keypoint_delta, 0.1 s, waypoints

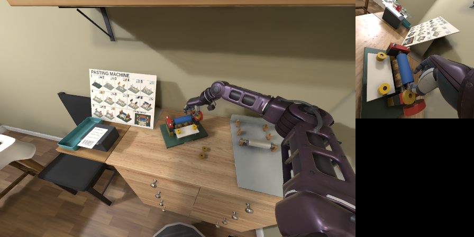R 70 410 471, -7 100 3, -90 -7 43, 13, tips 8 25 102, 13 65 105, 6 36 62, -8 34 55, -18 33 50. Base. Camera 526, 0 68 73, 100 0 0

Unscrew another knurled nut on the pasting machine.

R519501497511501493492501503t511488502i500499500m500500500r500500500l500500500
